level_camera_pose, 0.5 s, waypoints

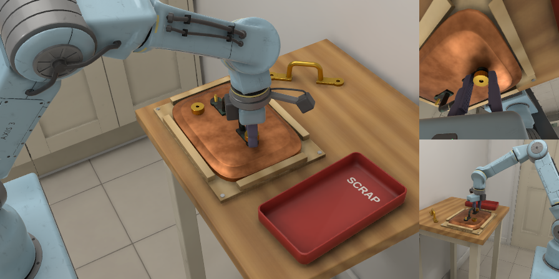R 20 661 730, 0 100 0, 6 0 -100, 28. Camera 709, -6 67 74, 100 8 0
R505665433500600500506500400028

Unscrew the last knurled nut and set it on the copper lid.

R505663432500600500505500400033
